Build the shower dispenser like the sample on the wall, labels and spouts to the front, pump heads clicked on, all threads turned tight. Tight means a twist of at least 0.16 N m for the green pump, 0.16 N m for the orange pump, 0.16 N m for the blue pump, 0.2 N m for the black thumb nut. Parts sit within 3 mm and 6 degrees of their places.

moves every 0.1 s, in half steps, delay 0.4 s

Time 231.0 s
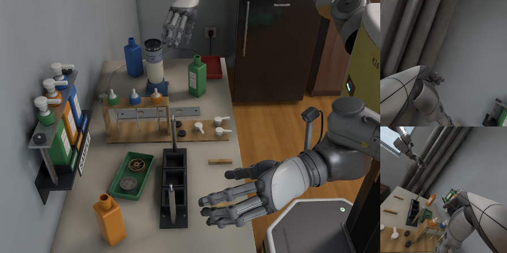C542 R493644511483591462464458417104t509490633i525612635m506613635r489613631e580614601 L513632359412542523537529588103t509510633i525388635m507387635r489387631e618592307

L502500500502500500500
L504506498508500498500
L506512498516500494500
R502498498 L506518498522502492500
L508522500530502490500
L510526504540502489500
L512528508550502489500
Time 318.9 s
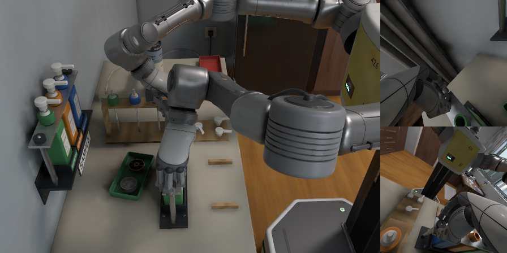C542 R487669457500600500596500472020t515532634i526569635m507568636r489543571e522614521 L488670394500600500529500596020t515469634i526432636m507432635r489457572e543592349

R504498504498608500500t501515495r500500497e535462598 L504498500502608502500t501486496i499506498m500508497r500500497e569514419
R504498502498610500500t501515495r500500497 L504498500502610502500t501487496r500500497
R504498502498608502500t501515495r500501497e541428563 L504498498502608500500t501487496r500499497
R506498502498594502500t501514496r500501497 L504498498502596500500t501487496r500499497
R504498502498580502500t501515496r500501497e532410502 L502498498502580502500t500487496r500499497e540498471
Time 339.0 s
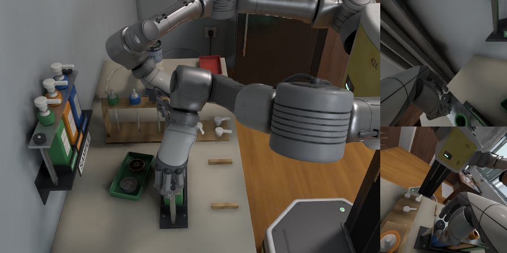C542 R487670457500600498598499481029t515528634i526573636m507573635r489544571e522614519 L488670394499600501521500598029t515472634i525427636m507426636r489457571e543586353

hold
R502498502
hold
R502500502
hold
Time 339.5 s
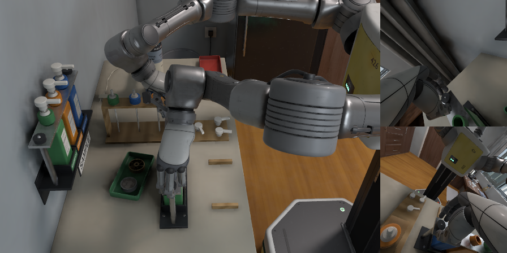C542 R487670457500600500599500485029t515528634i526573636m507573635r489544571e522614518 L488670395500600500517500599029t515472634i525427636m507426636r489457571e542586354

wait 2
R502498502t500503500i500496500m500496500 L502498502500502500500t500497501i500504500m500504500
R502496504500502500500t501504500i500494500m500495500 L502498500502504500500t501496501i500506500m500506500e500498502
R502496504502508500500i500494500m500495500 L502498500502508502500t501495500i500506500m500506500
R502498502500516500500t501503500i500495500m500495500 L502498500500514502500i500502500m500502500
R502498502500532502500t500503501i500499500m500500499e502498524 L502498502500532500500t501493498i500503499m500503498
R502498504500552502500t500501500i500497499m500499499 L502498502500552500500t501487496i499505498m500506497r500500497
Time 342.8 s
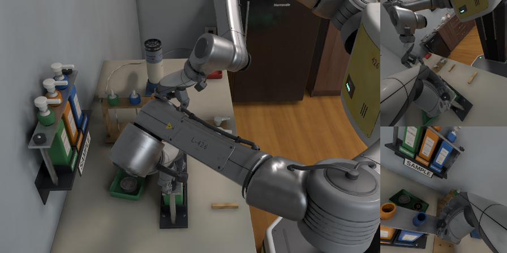C542 R487670457500600498417501556018t516533634i526566635m506567635r488546560e529588528 L488670394499600501443500418017t516465634i526432635m506431635r489453560e549607334

Rt500513497i498493498m500494498 Lt499487496i498508498
Rt500514496m500493497 Lt499487496
Rt501515495i498492497 Lt499487496
Rt500511497i499494498m500495498 L502496504500498498500t499491497i499506498m500506498
R504498502500490500500t500503499i500498499m500499499 L502496504500492498500t500497499i500502499m500502499
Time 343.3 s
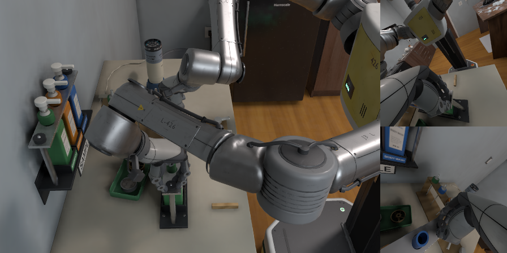C542 R487670457500600500445500583018t516533634i526566636m507567636r488546560e528587515 L488670394499600500416500446017t516465634i526433635m506431635r489453560e541608345

R504498502500478500500t500499500i500501500m500501500 L502496504500480500500t500501500i500499500m500499500
R502496502500458500500 L502496504500460502500e516492478
R502496502498438500500t500499500m500501500 L502494502500438500500i500499500m500499500
R502496502498414500500t500499500i500501500m500501500e509498576 L504494502500414500500t500501500i500499500
R502498504498398500500t499497500i500503500m500503500 L504496502500398500500t500503500i500497500m500497500
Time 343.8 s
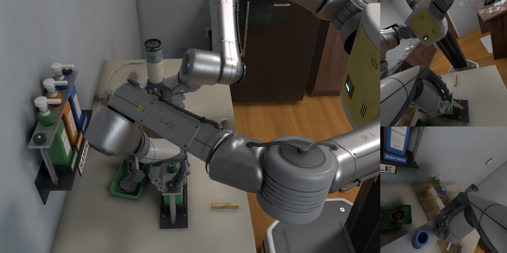C542 R487670457500600500440500580020t516532634i526568636m507568636r488546560e528587516 L488670394500600500419500441019t516467634i526432635m507430635r489453560e542608344

R502496502498390500500t499496500i500506500m500506500r500499504 L502496502500392502500i500497500e569468437
R502498504498390500500i500504500m500504500r501497507e523516602 L502498502502390502500t500503500m500498500
R502498504498394500500t500499500r501497507 L502498502502394502500r500502505
R502496504498400500500r500499506 L504496502502398502500
R502498504498412500500r500500504 L504496502502412502500t500501500r500501506e540442493
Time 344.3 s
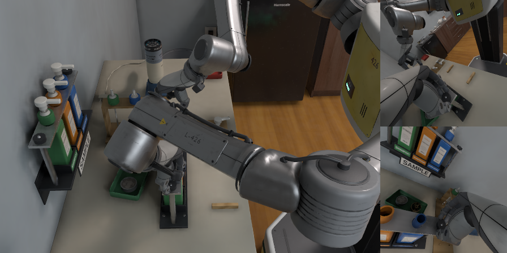C542 R487670457501600500401501516027t515529634i526572636m507572636r488546561e531587535 L488670394500600498482498402025t515469634i526428636m507427635r489453560e555602330

R500498504496424500500r500500503 L504496504502426502500r500501506e524438508
R500498502496430500500m500499500e514474506 L502498504502432502500r500501505
R500498502498434500500r500500501 L504498504500434502500e508472508
R500496500498436500500 L506500502500436502500r500501502
R498496500498438500500e494502488 L504498502500438502500
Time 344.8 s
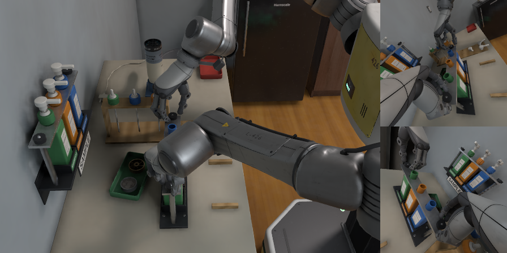C542 R487670458501600501422502438030t515528634i526574636m507574636r489543570e537588552 L488670394501600499561499421028t515471634i526427636m507427635r489455568e568588324

R500496500500438502500 L502498502502436502500
R502500502500428500500 L500498504500426502500
R504500504500416498500 L500498504500418500500e460504527
R506500504500406498500 L500498504500408500500
R504498502500398498500 L502498504500400500500e433486567
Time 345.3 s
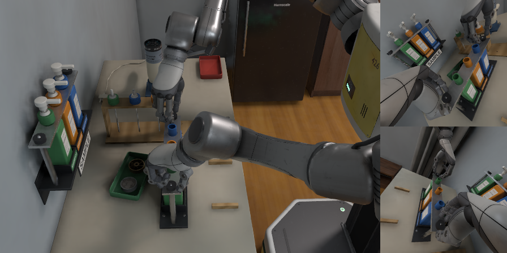C542 R487670457500600501468501405029t515528634i526574636m507573636r489543571e537586550 L489670394501600500594499467028t515472634i526427636m507427635r489457572e569588324

R504498500500390498500 L504500502498392500500
R504498500500388498500e459550393 L502498502498390500500
R504500502502390500500 L502498502498390498500e429486597
R502498502504390500500 L504498502498390498500
R504500502504408500500 L506498504496408498500
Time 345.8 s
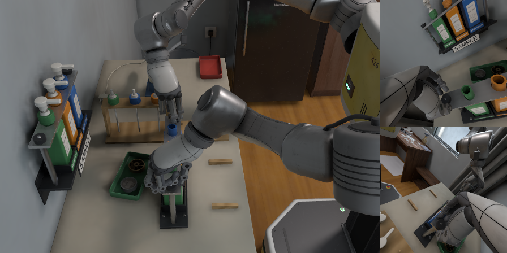C542 R487670458500600499558500418029t515528634i526574636m507573636r489543571e528608543 L488670394500600501583500556028t515472634i526427636m507427635r489457572e556586335

R504500500504434500500 L504498504498434498500
R504500502504462500500 L504498504498464498500
L504498504498486498500
hold
hold
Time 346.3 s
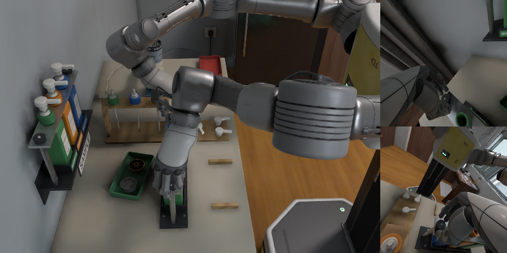C542 R487670457500600499598500479029t515528634i526574636m507573636r489543571e522614520 L488670394499600501523500597028t515472634i526427636m507427635r489457572e544585353

Ri499498500m500499500 Li499501500
R500500502500502502500t501503500i499495499m500495499 Lt500497500i499505500m500504500
R500500502500506502500t501504500i500493499m500494499e500496496 L504498500502504500500t501496500i500506500m500505500
R500500502500510502500t501504500m500495500 L504498500502508500500i500506500m500505500e502498498
R502498502500516500500t501504500i500501500m500501500 L504498500500516500500t501497501m500505500
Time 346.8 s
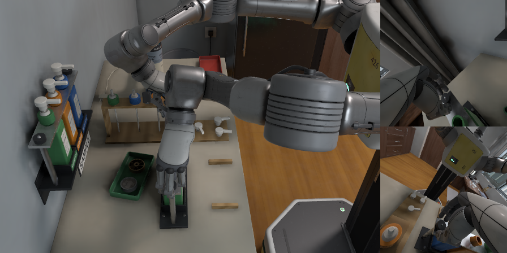C542 R487670458500600500599500486029t515528634i526573636m507573636r489543571e522614517 L488670395500600500517500599028t515472634i526427636m507427635r489457572e542585355

R502498502500532500500m500501500 L502498502500532500500t500498499i500502499m500501499
R502498504500550500500t500502500i499498500m500497499 L502500502500552500500t501492498i499504498m500503498r500499498
R504498502500576502500t500507498i499495499m499493498r500500498e509494572 L504498500500576500500t501490497i499506498m500504498r500500497
R504498504500596502500t501513496i499492498m499491497r500500497 L504498500500596500500t501490498r500500497
R502498504498606500500t501514496i499492498m499491497r500500497e527476602 L504498500500606500500t501489497r500500497e557514419
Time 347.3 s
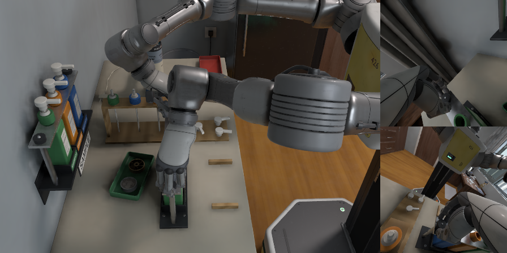C542 R486670458500600501596501472021t516532634i526570635m507570635r489543571e522613521 L488670395500600500529499596020t515469635i526433636m507432636r489457572e544584353

R502498502498610500500t501514496i499492498m500491497r500500497 L504498500502608502500t501488496i499507498m500504498r500500497
R502498502498610502500t501513496r500500497e539446585 L504498498502608502500t501486496m500505498r500500497e569518421
R502498502498608502500t501513496r500500497 L504498498502606500500t501487496i499508497r500499497
R502498504498594502500t501513496r500501497e538418535 L504498498502594500500t501487496r500499497
R502498502498580502500t501513496r500501497 L502498498502580500500t500488496r500499497
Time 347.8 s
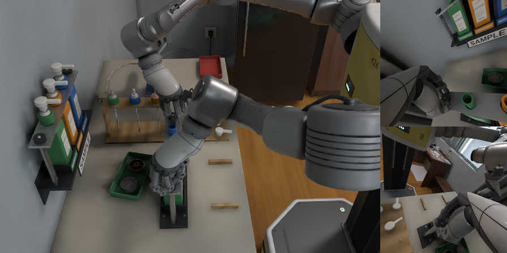C542 R487670458500600502536502407017t516534634i526567635m506568635r489543567e528608543 L489670395501600499594499535018t516467634i526433635m507432635r489457566e556587335

R502498502498572502500t500513496r500501497 L502498498502572500500t500488497m500506498r500499497
R502498504498566502500t500514496 L502498500502566500500t500489497e512476502
R504498502498560500500t501514496r500501498e508482500 L502498498502562500500t500489497r500499498
R504500502500560500500t500514496e492544528 L502498498502560500500t500489497r500498499
R502500504500562502500t500514496r500502499 L500498500500560500500t500489496i498510497e486488516
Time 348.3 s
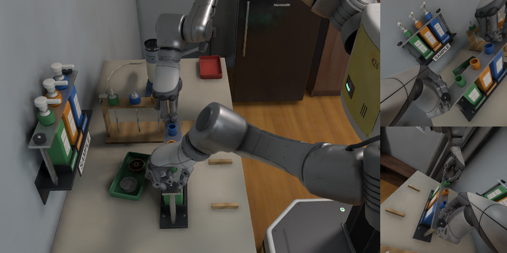C542 R487670458501600501461502408017t516534634i526567635m507567635r489545562e537586550 L489670394501600499592499460018t516466633i526432635m507432635r489455561e569588324

R502498502500564502500t500513496 L500498500500562500500t500489496e480536496
R502498500500566502500t500513496 L502498500500564498500t500488497e476572484
R502498500500570502500t500513496 L502498498500568498500t500488497i498509498e470584486
R502498500500584500500t500513496 L502498498500582498500t500488497
R500498500500598500500t500513496 L502498500500598498500t500489497i498510497
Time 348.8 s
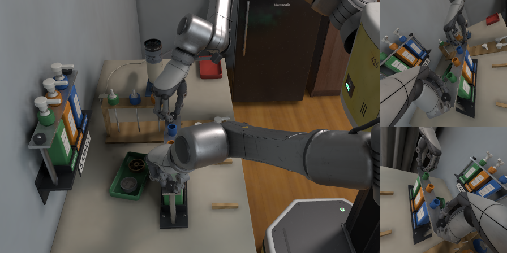C542 R487670458501600500419501441017t516535634i526568635m506567635r489547560e537589552 L489670394499600499557500418017t516466633i526433635m507433635r489453560e568585325

R500498500500606500500t500513496e471492404 L502498500502608496500t500490497
R500498500502608500500t500514496 L502498500500610496500t500489497
R502498500502610500500t500515496m500494498e479492390 L502498502500610498500t500489497e417536577
R502498502502606500500t500515495 L502498502498606498500t500489497
R502498500502590500500t501516495e493490408 L502498502498590498500t500489496
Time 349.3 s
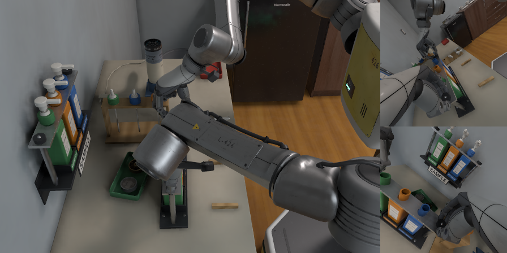C542 R487670457501600499400501509017t516533634i526566635m506567635r489547560e531590539 L488670394499600499489499401017t516466633i526432636m507432635r489453560e557602327

R502498500502568500500t500516495 L502498502498568498500t500489496e455506561
R502498500502538500500t500516495i499495498 L504498500498536498500t500489496
R502498500t500515495 L502498500498512500500t500490497i499509497m500505498
Rt500515495 Lt500488497
R502498500500500498500t500515495 Lt500488497
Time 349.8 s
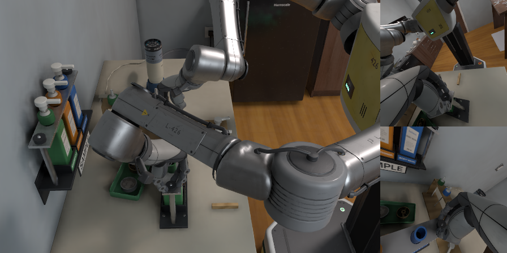C542 R487670457500600499440501580017t516533634i526566635m506566635r489547560e528587516 L488670394499600501419500442018t516466633i526432635m507433635r489453560e542608344

Rt500515496m500494497 Lt500488497
Rt500515496i498494498 Lt500488497
Rt500511497i499495499m500495498 Lt500491497i498507498m500504498
R502498502500492500500t500504499i500498500m500498500 L504498500500492500500t500497499i499502499m500502499
R502496502500482500500t500499500i501500500m500500501 L504496500500480500500t500501500i501500500m500499500
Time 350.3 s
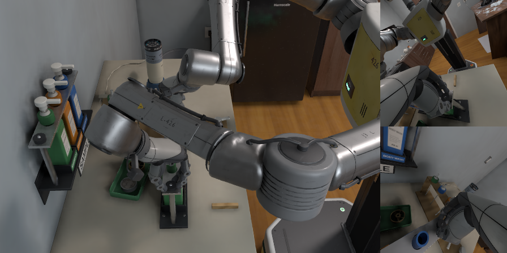C542 R487671457500600499445501584017t516533634i526566635m506567635r489547560e528587514 L488670394500600500415500447017t516466633i526433635m507433635r489453560e541608345

R502496502500462500500i500501500m500501500 L502496500500460500500i501499500e512492482
R500496502500440500500 L502496500500438500500t500501500i500499500m500499500
R502496502498418500500t500500499i500502499m500501499e509498572 L504494502500416500500
R502498504498402500500t500498500i500503500m500503500 L504496502500398500500t500503500i500497500m500498500
R504498504498392500500t500497500i500504500 L502496502500390502500t500502500m500499499e569468435
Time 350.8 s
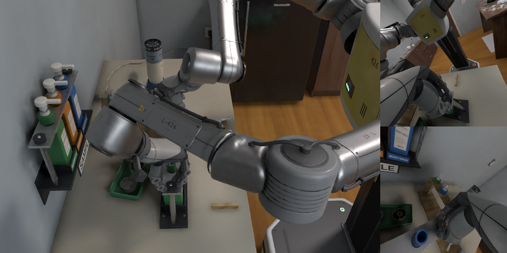C542 R487670457501600500430501571020t515531634i526567635m506569636r489547560e528587518 L488670394500600500427500432021t516468634i527431635m507430635r489453560e543607343

R502498504498390500500 L500496504502388502500t500501500i500498500
R502500504498394500500t500499500i500502500m500503500r500498504e523518594 L500496504502390502500e567450457
R502500504498398500500i500502500r500497507 L502496502502394502500t500501500i499499500m500499500r500502505
R502498504496410500500r500497507 L504494502502408502500r500503507
R500496504496424500500r500499506e518498534 L504496504504424504500r500502505e528438508
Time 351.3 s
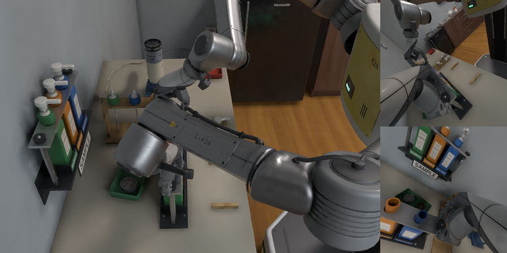C542 R487670457501600501400501500026t515528634i526571635m506571636r489547560e532588540 L488670394500600498498498400026t515470634i527428635m507428635r489453560e558600328

R502500504498432500500r500500504 L504498506504432502500r500501502
R502500502498436498500e512458486 L506496506504436502500t500501501r500501503e512488498
R500498502498438498500 L506496506502436502500r500501504
R498494500498440500500r500500501e496490484 L504498502502436502500
R500496500500438502500 L502498504502436502500r500500502
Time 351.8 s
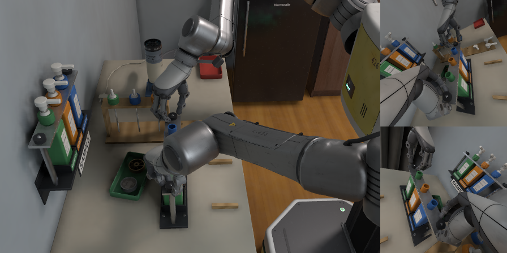C542 R487670458501600501433501426029t515528634i526573635m506574636r489544570e537588552 L488670394501600498572498431027t515471634i526427635m507427635r489456567e568584326

R502500502500428500500 L502498506502430502500
R504500504500418500500 L502498506500420502500
R504500502500408498500 L500498504500410500500
R504498502500398498500e457590449 L502498504500400500500e435492559
R504498500500392498500 L502498502500394500500
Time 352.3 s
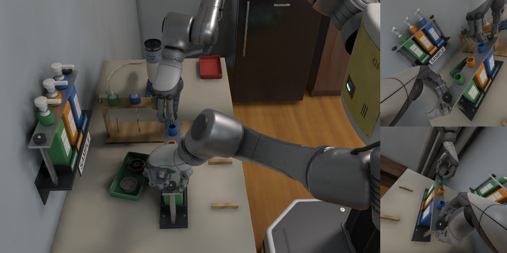C542 R486670457500600501478501403029t515528634i526573635m506574636r489544571e536590551 L489670394501600500597499477028t515472634i526427635m507427635r489457571e568589323

R504498500500390500500e459552399 L504498502498390500500e425482589
R504500502502388500500 L504498504498390498500
R504498502504388500500e472526378 L504496504498390498500e433488597
R504500502504402500500 L504498504498402498500
R502500502504430500500 L504498504498430498500
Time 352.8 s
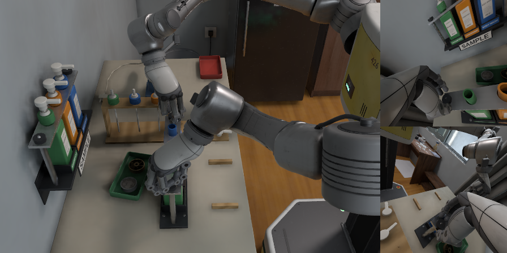C542 R486670458499600500562500421029t515528634i526573635m506574636r489544571e526610539 L488670394500600502579499561028t515472634i526427635m507427635r489457571e554588337

R504500504504458500500 L506500504498458498500
hold
R504498502
L502498502500500498500
R502500502502500500500
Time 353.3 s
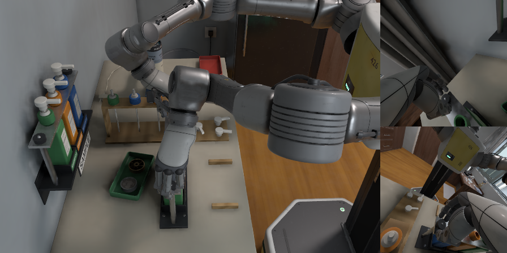C542 R486670458500600499599500483029t515528634i526573635m506574636r489544571e522614519 L488670394499600501519499598028t515472634i526427635m507427635r489457571e543587353

hold
hold
R502498500t500502500i499498500m500496499 Lt501496500i500503500m500502501
R502496500500502500500t501504500i499496500m500494499 L502498500498504502500t501494500i500505500m500504501
R502496500500508500500e500494494 L502498500498508502500i500505500m500505500
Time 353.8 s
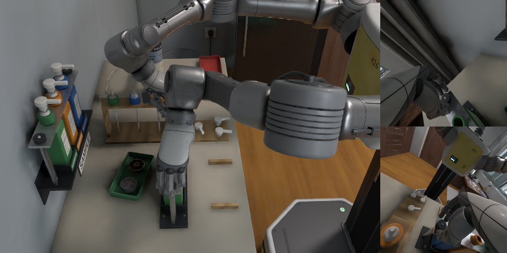C542 R487670458500600500599500485029t515528634i526573635m506574636r489544571e522614518 L488670395500600500517499599028t515472634i526427635m507427635r489457571e542587354

R502498500500516500500t500503500i500496500m500498500 L504498500500516500500t500499500i500505500m500506500
R502498502500532500500t500503500i500496500m500501500 L504498500500532500500t500495498i500501499m500501499
R502498502500550500500i500501500 L504498500500550500500t501489497i499503498m500503498r500500498
R502498502500576502500t500501500i500499500m500498500e509494574 L502498502500576500500t502483495i499505498m500504497r500500497e533502448
R504498502498596502500t500507498i499496499m500495499r500500498 L502498500500596500500t501484495i499507498r500500497
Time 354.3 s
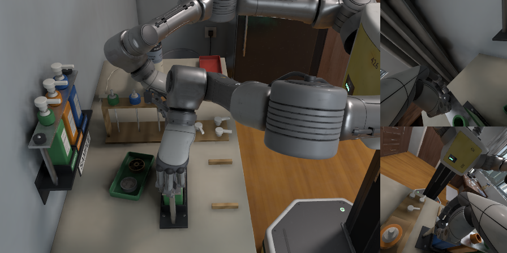C542 R487670457500600501598500479021t516532634i525569635m506570635r489544571e522613518 L488670395500600500523500597020t515469635i526432636m507432636r489457571e543587353

R504498504498606500500t501512496i499492498m500492497r500500497e527476606 L504496500500606500500t501485495m500505498r500500497e559512417
R504498504498610500500t501514496r500500497 L504498500502610500500t501485495r500500497
R504498502498610500500t501515496i499492498m500493498r500500497e539448587 L502498498502610502500t501486496r500500497e571518421
R504498502498606502500t501514496m500493498r500500497 L502496498502606502500t501486496r500499497
R504498502498592502500t501514496r500500497e538418535 L502496498502594502500t501486496r500499497
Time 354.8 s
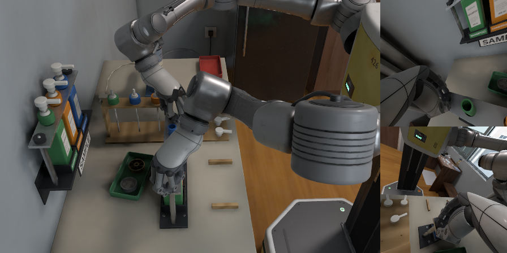C542 R486670458500600502554501416018t516534634i526569635m507568635r489544569e526610538 L489670395501600499585500553017t516466634i526433635m507433634r489457567e553588338

R504498500498580502500t501514496r500500497 L502498498502580500500t501486496r500499497
R502498502498572502500t501514496r500501497 L502498498502572500500t501486496
R504498502498566502500t501514496r500501497e522428478 L502498498502568500500t500487496r500499498e514476500
R506498500500562502500t501514496r500501497e508482500 L502498498502564500500t500487496i498508498
R506500500500562500500t501514496r500501498e492542524 L500498498502562500500t500488497r500498499
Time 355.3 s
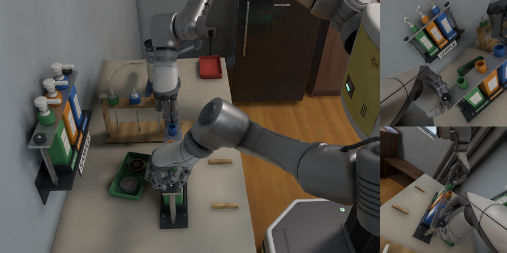C542 R487670458501600501479502402017t516534634i526568635m507567635r489544565e535591551 L489670394500600499598500478017t516466634i526432635m507433634r489456562e568590323

R504500500498564500500t501515495 L498498500500562500500t500488497m499507498e486490514
R502498500498566502500t501515495r500501499 L500498500500562500500t500488497e480534498
R502498498500566502500t501514496 L502498498500564500500t500486496m500505499e476570486
R502498498500570500500t501513496 L500498496500570498500t500486496e468582490
R502498498500584500500t501514496 L500498498500586498500t500487496m500505498
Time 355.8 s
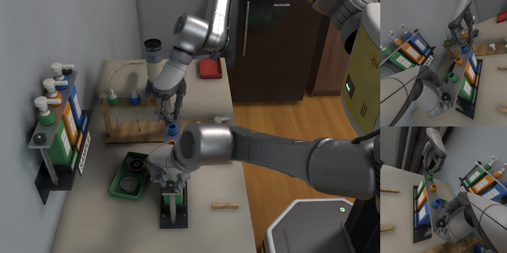C542 R487670458501600500430501429017t516534634i526568636m507568635r489546561e537588553 L489670394500600500570500428017t516466634i526432635m507433634r489453560e569584325

R500498498502600500500t501514495 L500498500502600498500t500488496m500506497
R500498498502608500500t501514495e471490402 L500498500502608498500t500488496
R500498498502610500500t501515496 L500498500500610498500t499488496e417542569
R502498498504610500500t501516496i499494498m500495498 L500498502500610498500t499489496
R502498500504604500500t501516496m500496498e483496392 L502498502500604498500t499489496
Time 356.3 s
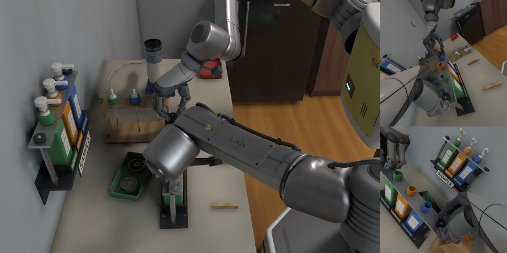C542 R487670458501600499400501491017t516534634i526568635m507567635r489546560e532590544 L489670394499600499507499400017t516465634i526431635m506432635r489453560e560601325

R502498498504588500500t502516495e493492408 L502498502498588498500t499488496
R502498500502566500500t502516495 L502498502498566500500t499488497e455500561
R502496500502536500500t502517495 L502498502498536500500t499488497
R500498500502514498500t501516495 Lt499488497
R500498500t501516495 Lt499487496
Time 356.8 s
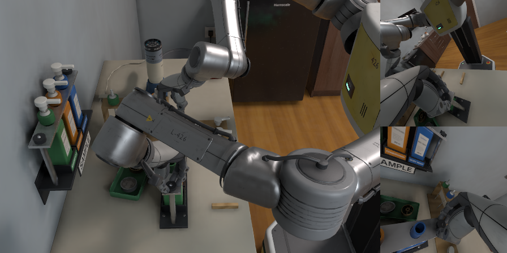C542 R487670457500600499436501577018t516533634i526567635m507567635r489546560e528587519 L488670394500600501422500438017t516465634i525432635m507432635r489453560e543610341

Rt501516495 L502498500t499487496
R502498500500498500500t501511497i499496499m500496499 Lt499491497i499505498m500504498
R502498500500490500500t500503500i500499500m500499500 L502498500500490500500t500497500i500502500m500501500
R500496502500480498500t500499500i500501500m500501500 L502496500500478500500t500501500i500499500m500499500
R500496502502460498500 L502496500500458500500
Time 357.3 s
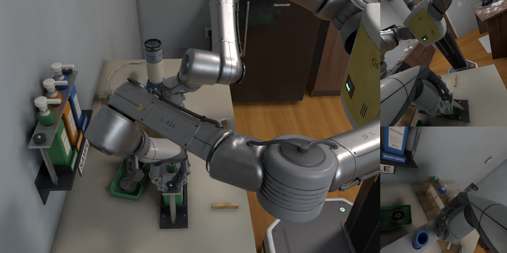C542 R487670457500600499444500583018t516533634i526567635m507567635r489546560e528587515 L488670394500600500416500446017t516466634i525432635m507432635r489453560e541608345

R502496502500438500500t500500499i500501500m500501500e505496548 L502496500500438500500t500501500e529490462
R504498502500416500500t500500499m500501500 L502496502500414500500t500501500i499500500m500500499
R504496504500400500500t500497500i500504500m500503500 L502494504500398500500t499503500i500497500m500498500e561472437
R504498504498392500500t499496500m500504499 L502496502502390500500t499503500
R502498504498390498500t500498500r500500501e521520604 L502496502502390502500i500497500m500498500
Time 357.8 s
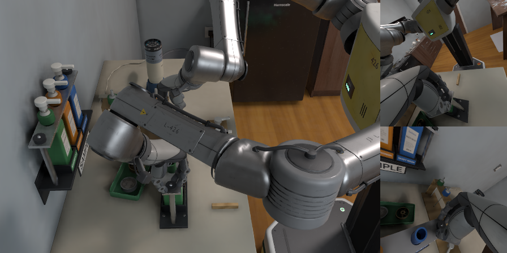C542 R487670457500600500424500565021t515531634i526568635m507569635r489546560e529586521 L488670394500600500433500426021t516467634i526430636m507429635r489453560e545607340

R502500504498394498500i500502500m500502500r500498505 L502496502502392502500m500500499
R502498504498400500500r500497507e523512574 L502496502502396502500t500501500i500500499m500501500r500501502e558442475
R500498504498412500500r500498507 L504496504502408502500t500502500i500501500m500500501r500502506
R500498504498422500500r500499506 L504494506502422504500i500501500m500500501r500503507
R500500502498430498500r500500504e514474506 L504496506502430502500
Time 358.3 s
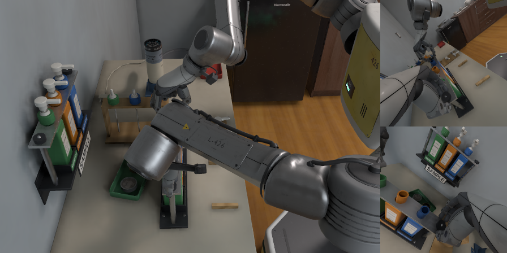C542 R487670457501600501402501478029t515528634i526572635m507573635r489546562e533589545 L488670393501600499519498402027t515470634i525426636m507427635r489453560e562598325

R500498502498434498500e512454482 L504498506502434502500r500501504e510504490
R500496502498440500500 L506498504502438502500m500499500r500500503
R498496500498444500500e498484478 L504498502502442502500r500500503
R500498500500442500500 L502498504502442502500
R502498500500432500500 L502498506502432502500
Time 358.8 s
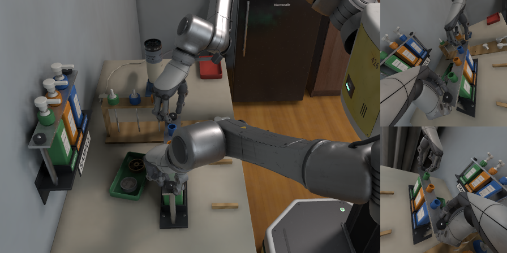C542 R487670458501600501440502420029t515528634i526573635m507574635r489543571e538584550 L488670394501600499578498438028t515472634i525427635m507427636r489456568e570588323

R504500504500420500500e464608511 L502498506500420502500e462508523
R504498504500408498500 L500498506500410500500
R504498502500398498500e457592451 L502498504500400500500e433490559
R504500502500392498500 L502500500498394500500
R504500500500390498500e459556399 L502498502498392500500e423484587
